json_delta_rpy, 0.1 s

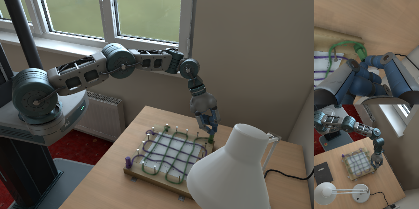R 722 135 91, 45 -25 -86, 74 -42 52, 0, tips 0 24 125, 9 0 157, 0 -17 91, -9 0 157. Base. Camera 670 -543 665, -21 79 -57, 97 25 0

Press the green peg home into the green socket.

{"arm": {"position": {"x": -1.1, "y": -0.6, "z": -0.9}, "index": {"index_x": -1.2, "index_y": 0.0, "index_z": -0.1}, "ring": {"ring_x": 1.6, "ring_y": 0.0, "ring_z": -0.8}}}
